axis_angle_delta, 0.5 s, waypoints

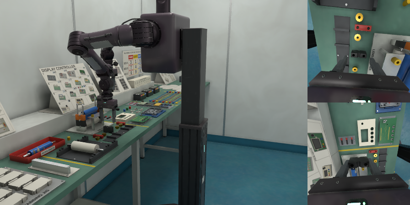R 495 -185 229, 0 0 -100, -100 0 0, 57. L 389 12 78, 0 0 -100, 100 -1 0, 69. Base. Camera -420 1302 525, 37 -90 -22, -93 -38 -1

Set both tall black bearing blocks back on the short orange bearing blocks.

right position: 0.0 0.0 0.0; gripper: 4.7
left position: 0.0 -0.1 -4.9
base: 0.0 0.0 0.0
